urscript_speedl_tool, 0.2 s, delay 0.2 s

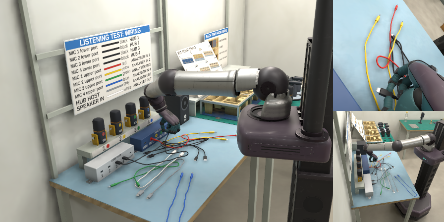R -16 690 1502, -19 98 3, 96 19 -21, 0, tips 17 35 106, 20 56 108, 6 45 63, -10 43 56, -22 41 51. Base. Camera 729, -2 35 94, 100 4 0

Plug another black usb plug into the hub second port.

speedl(in_tool([0.150, 0.080, -0.066, -0.21, 0.24, 0.19]), a=5)
rq_move(255)
set_thumb([0.005, 0.005, -0.002])
set_index([0.000, 0.000, 0.000])
set_middle([0.000, 0.000, 0.000])
set_ring([0.000, 0.000, 0.000])
set_little([0.000, 0.000, 0.000])
set_base([0.000, 0.000, 0.00])
